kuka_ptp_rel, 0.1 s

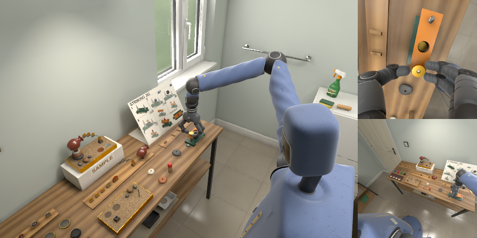R joints 132 57 -139 110 -72 16 -52, 684 -472 75, -1 0 -100, -99 -14 1, 30, tips 0 -27 159, 15 25 160, -15 26 160. Torso joints 566. Base. Camera 120 515 995, 45 -68 -58, -83 -55 0

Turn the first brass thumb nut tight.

PTP_REL {A1 0.53, A2 -0.39, A3 -0.91, A4 0.10, A5 0.63, A6 0.21, A7 -10.53}
